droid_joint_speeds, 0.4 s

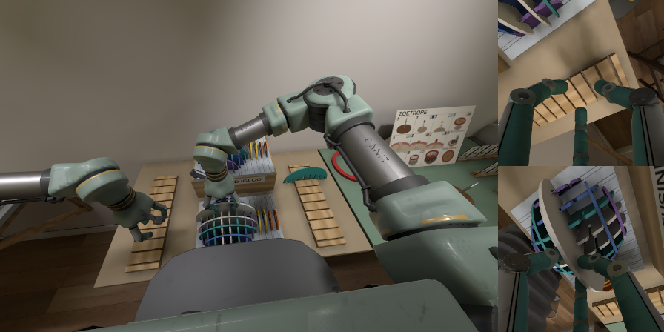R joints 96 4 -112 102 -107 81 -49, 390 47 166, -8 -1 -100, 52 -86 -3, 26, tips 0 -29 146, 3 2 144, -26 15 147. L joints 100 60 -119 136 -126 86 -129, 340 272 172, 0 -1 -100, -100 0 0, 40, tips 0 28 147, 24 -14 147, -24 -14 147. Torso joints 451. Base. Camera 104 -6 684, 65 -8 -75, -11 -99 0

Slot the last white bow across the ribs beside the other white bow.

[-0.15, -0.03, -0.10, -0.08, -0.11, -0.10, 0.04, 0.85, 0.000, 0.000, 0.000, 0.000, 0.000, 0.000, 0.000, 0.000, 0.000, 0.00, 0.00, 0.00, 0.00, 0.00, 0.00, 0.00, 0.72, 0.000, 0.000, 0.000, 0.000, 0.000, 0.000, 0.000, 0.000, 0.000, 0.000, 0.000, 0.000, 0.000]
